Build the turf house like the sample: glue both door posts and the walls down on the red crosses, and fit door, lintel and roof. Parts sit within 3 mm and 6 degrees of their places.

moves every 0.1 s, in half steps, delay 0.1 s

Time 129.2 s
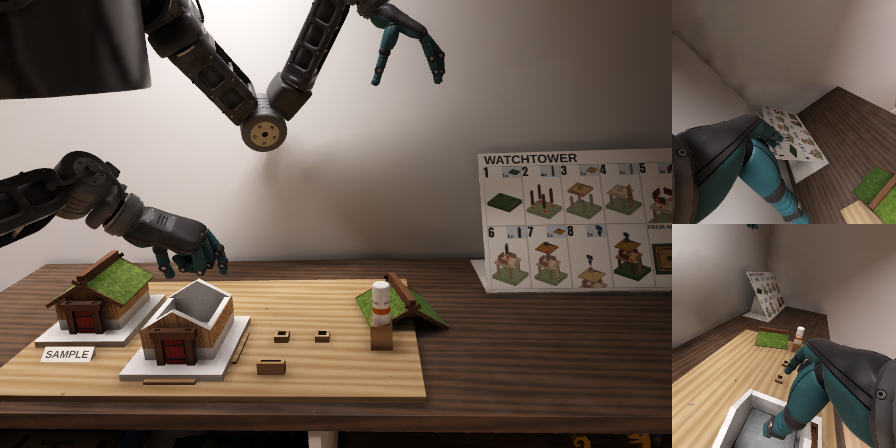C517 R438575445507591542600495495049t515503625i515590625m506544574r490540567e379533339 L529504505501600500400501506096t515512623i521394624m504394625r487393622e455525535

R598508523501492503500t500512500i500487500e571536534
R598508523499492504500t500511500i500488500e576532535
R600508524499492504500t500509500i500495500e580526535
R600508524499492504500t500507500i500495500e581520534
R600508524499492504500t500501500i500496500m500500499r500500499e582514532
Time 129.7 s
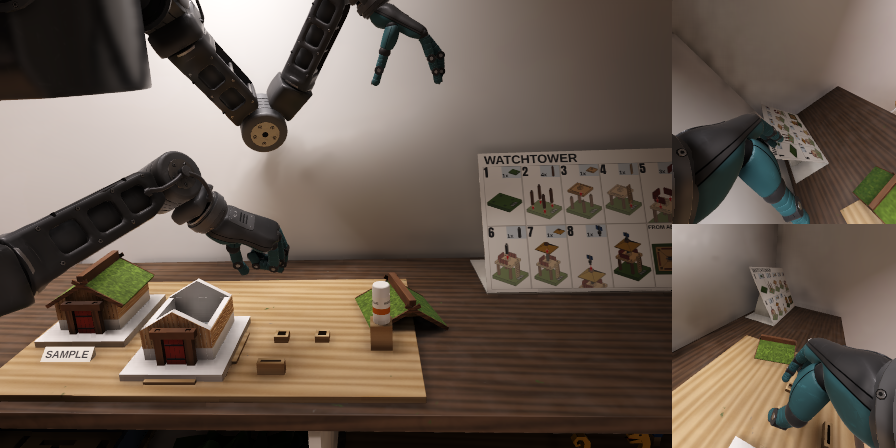C517 R465577451501591542600498502026t515518625i515574625m506544574r490540567e398542349 L529504505501600500400501506096t515512623i521394624m504394625r487393622e455525535

R598508523501494503500t500502500i500498500m500499500e584510533
R601508523501494503500t500504499i500496499m500500499
R599510522499492504500t501510498i501491498m500500498r500501498
R600508524499492504500t500501500i500501500m500501500r500500501
R600508524499492504500m500500501r500500501
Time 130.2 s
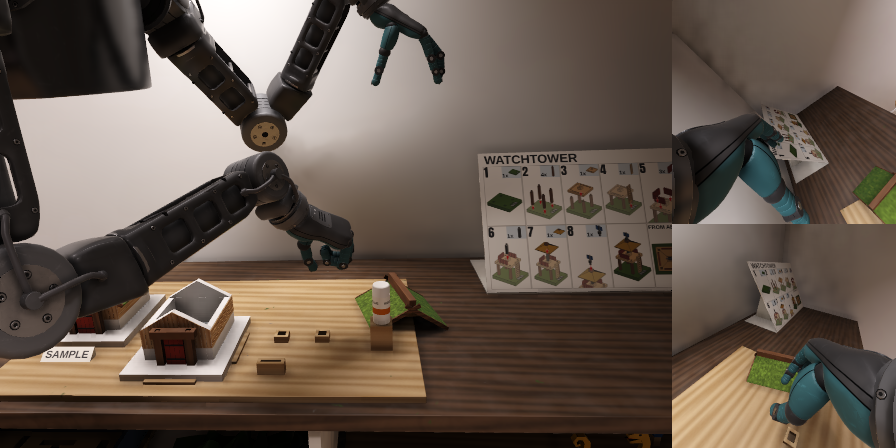C517 R492580457494591541600503509016t515524624i515568624m506543573r490540565e421545358 L529504505501600500400501506096t515512623i521394624m504394625r487393622e455525535

R598508523499492504500
R596510522501494503500e580478535
R590508520501494503500
R571506517
R550504512499496502500
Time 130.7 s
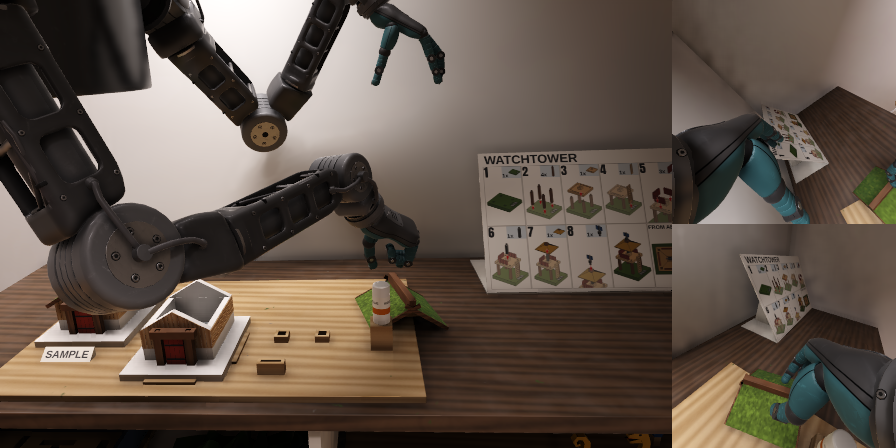C517 R518582463487591541599507516020t515523624i515571625m506544574r490540566e442540368 L529504505501600500400501506096t515512623i521394624m504394625r487393622e455525535

R523504506
R509500501500500500500
hold
hold
hold
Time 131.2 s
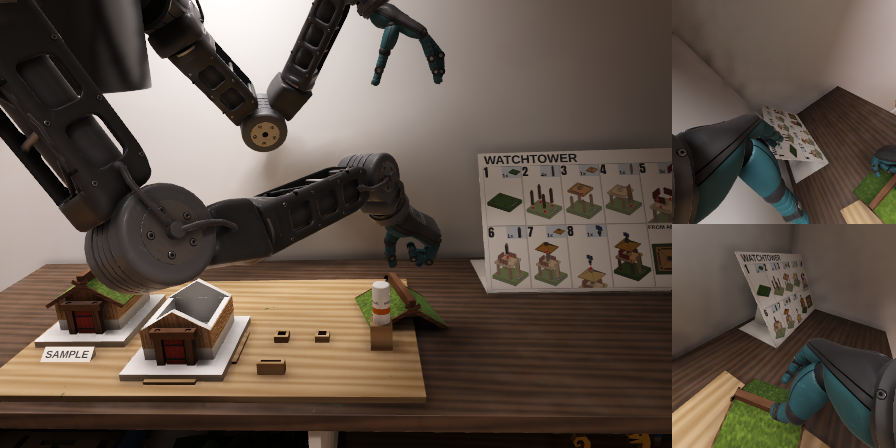C517 R524583465486591540598508517020t515523624i515571625m506543574r490540566e448537372 L529504505501600500400501506096t515512623i521394624m504394625r487393622e455525535

R498524506
R497546512
R495554518500502500500
R495550518
R496542517
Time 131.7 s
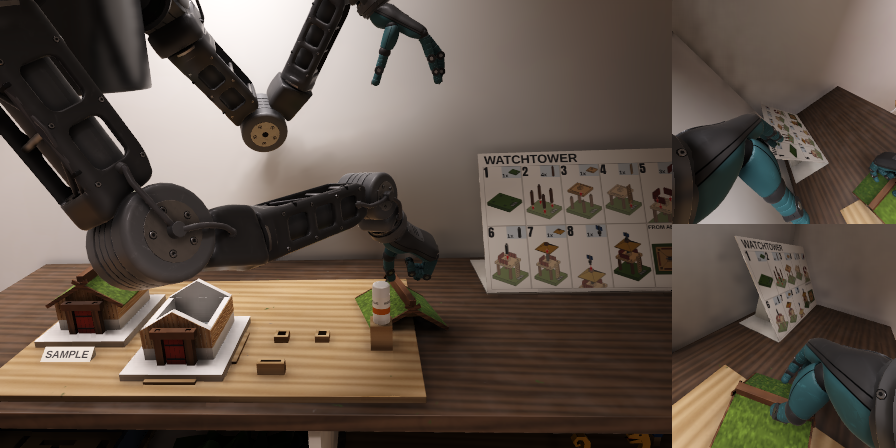C517 R524592468486591540598508516020t515523624i515571625m506543574r490540566e447538375 L529504505501600500400501506096t515512623i521394624m504394625r487393622e455525535

R497530512
R499514504
R499504502
R500500500
Rt500506500i500496500
hold
